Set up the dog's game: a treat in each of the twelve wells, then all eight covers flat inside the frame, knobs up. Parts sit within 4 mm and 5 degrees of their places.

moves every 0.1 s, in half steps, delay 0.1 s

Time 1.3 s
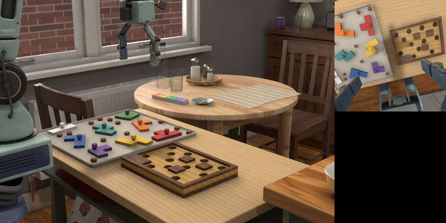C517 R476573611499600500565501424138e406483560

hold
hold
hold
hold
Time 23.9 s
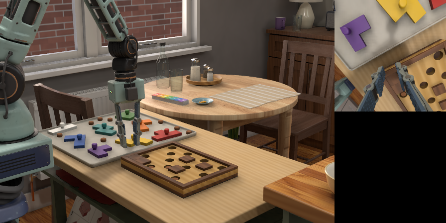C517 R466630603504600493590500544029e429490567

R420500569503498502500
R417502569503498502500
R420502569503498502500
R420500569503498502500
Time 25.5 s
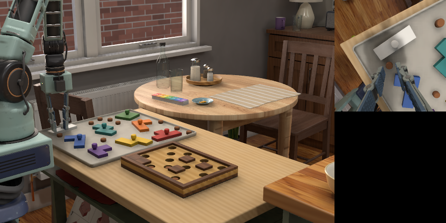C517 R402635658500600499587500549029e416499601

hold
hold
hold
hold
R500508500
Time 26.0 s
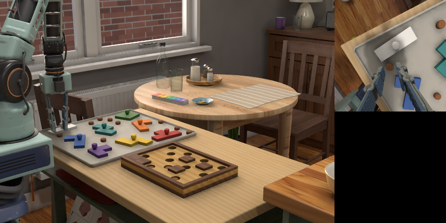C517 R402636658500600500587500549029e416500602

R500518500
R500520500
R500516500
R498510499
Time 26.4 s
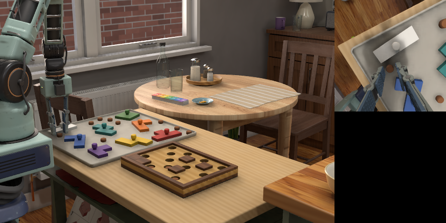C517 R402639658500600500587500549029e416501604

R498506499
hold
hold
R500500500500500500486
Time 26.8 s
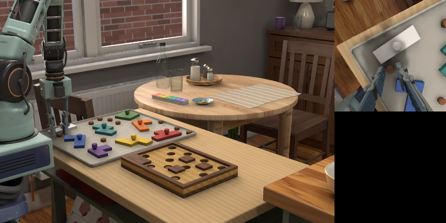C517 R402640658500600500587500549029e416502605

hold
hold
hold
R503498499
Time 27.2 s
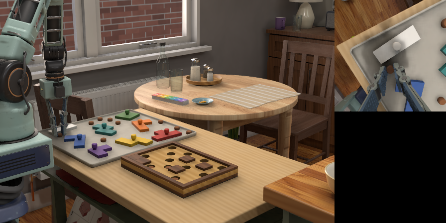C517 R402640658500600500587500549018e416502605

R509488494500502500496
R517474485500506500500
R540456466500514500500
R565444450500520500500
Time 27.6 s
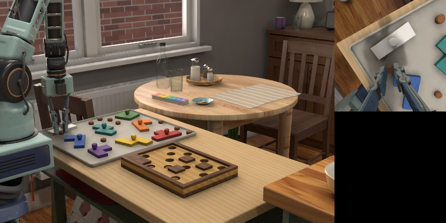C517 R405636655500600500589500546018e417500602

R579456437500524500500
R584476433499526502500
R586492433497528501500
R586498433498528499500
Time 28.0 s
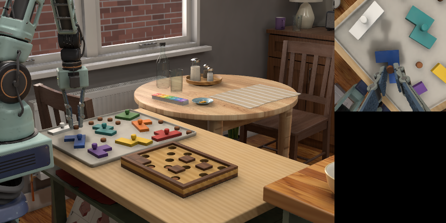C517 R422628642499600500596501529018e418492586

R585500432498526499500
R585500432498528499500
R585500432498528499500
R586500433498528499500
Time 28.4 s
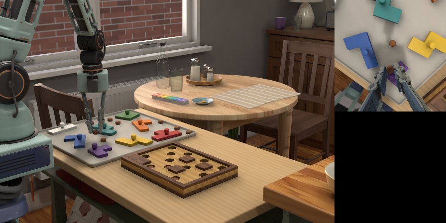C517 R441628627499600500600501508018e421489577

R586500433498526499500
R584500433498526499500
R585500432499528497500
R584502433499528497500
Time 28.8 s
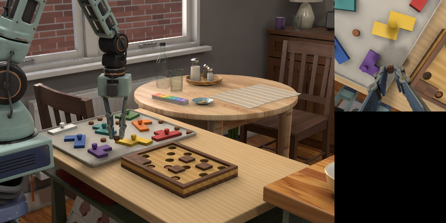C517 R460628612499600500599501488018e425489571

R583506435498526499500
R578510439498524499500
R560512454498518499500
R536514471498512499500
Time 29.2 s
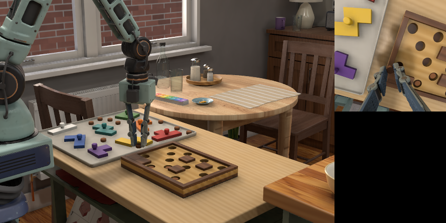C517 R477630599499600500595501469018e431491566

R516508487
hold
hold
hold
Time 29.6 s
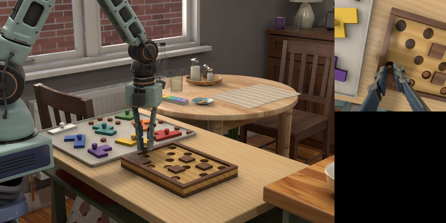C517 R480631596500600499594500466018e435493566

R499508502
R501514503
R501516503
R499512502
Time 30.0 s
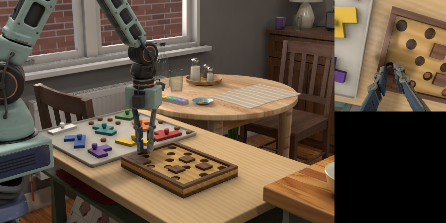C517 R480633596500600499594500466018e436493566

R498508499
R500504500501500498510
R502500501501500498507
hold
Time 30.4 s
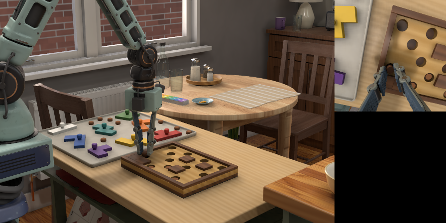C517 R480634596500600500594500466022e437494567

R500502500
R498500503500502500500
R489490512500506500500
R478480526500510500500
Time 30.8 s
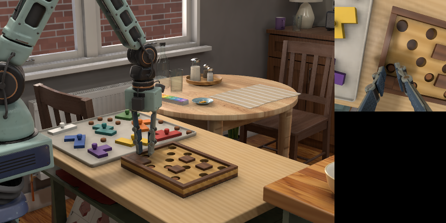C517 R480634597500600500594500465025e436494567

R461482546500520500500
R449490565500528500504
R442496574499532502500
R438498577502532501500
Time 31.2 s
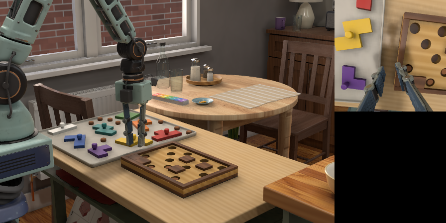C517 R471631608501600499586499450029e431492571

R438500577502532501500
R437500578502534501500
R439500579502534501500
R438502577502532501500
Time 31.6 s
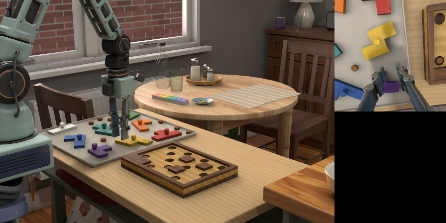C517 R457631625500600500571500430029e425492580

R440510575500532500500
R445520571500530500500
R459522554502522501500
R473520533502514501500
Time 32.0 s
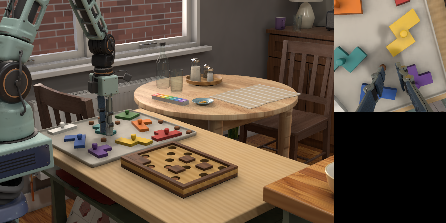C517 R445634641500600499554499416029e421495591

R487512515502508501500
hold
hold
hold
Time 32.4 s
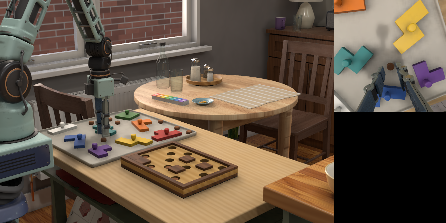C517 R442636644500600499549500413029e420497595

hold
R500508500
R500518500
R500522500
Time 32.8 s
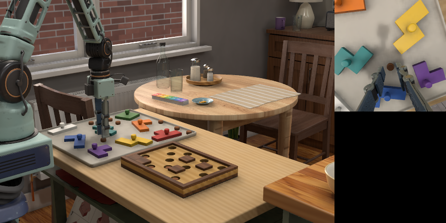C517 R442637644499600500549500413029e420497595

R500516500
R500510500
R500506500500500500486
hold
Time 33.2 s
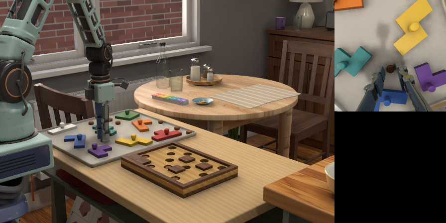C517 R442640644499600500549500413029e422499597

hold
hold
R502498497
R513488487500506500495
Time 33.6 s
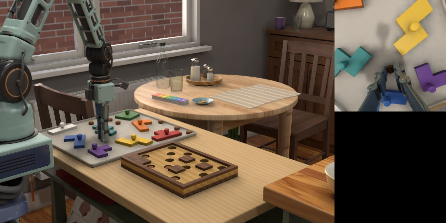C517 R442640644499600500549500413018e422499598

R525474474500512500500
R545456451500522500500
R565444433500532500500
R574456422500538500500
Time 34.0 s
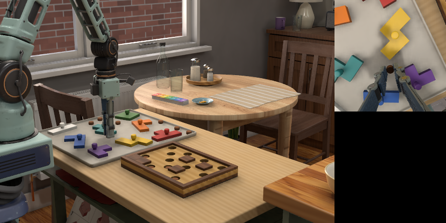C517 R450633636500600500538500407018e421495591

R574478420498538499500
R574492422497538501500e522496467
R575498421497538501500
R575500421498538499500
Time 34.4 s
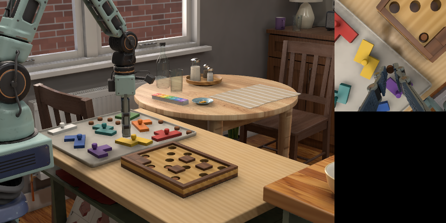C517 R466628619499600500510500400018e424492581

R574500422499538497500
R575500421498536499500
R575500421498538499500
R575500421498538499500
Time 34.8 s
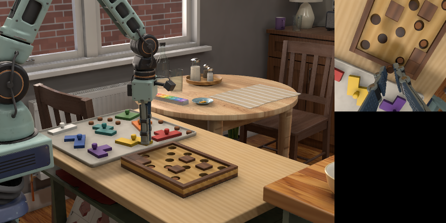C517 R483628601499600500481500402018e430493576

R575500421498538499500
R575502421500538500500
R575500421499538497500
R574500420499538497500
